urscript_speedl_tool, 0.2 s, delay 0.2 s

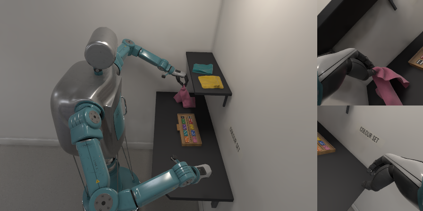R 206 798 504, 4 96 29, 95 -13 29, 30, tips 15 24 125, 21 69 125, 4 69 125. L 212 774 1251, 37 93 -6, -92 38 15, 0, tips 17 -43 123, 22 -56 125, 5 -47 121. Base. Camera 961, 2 61 79, 100 -3 0

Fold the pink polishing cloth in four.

speedl(in_tool([0.000, 0.000, 0.000, 0.00, 0.00, 0.00]), a=5) # right
rq_move(174) # right
set_thumb([0.000, 0.000, 0.000]) # right
set_index([0.000, 0.000, 0.000]) # right
set_middle([0.000, 0.000, 0.000]) # right
speedl(in_tool([0.000, 0.000, 0.000, 0.00, 0.00, 0.00]), a=5) # left
rq_move(253) # left
set_thumb([0.000, 0.000, 0.000]) # left
set_index([0.000, 0.000, 0.000]) # left
set_middle([0.000, 0.000, 0.000]) # left
set_base([0.000, 0.000, 0.00])
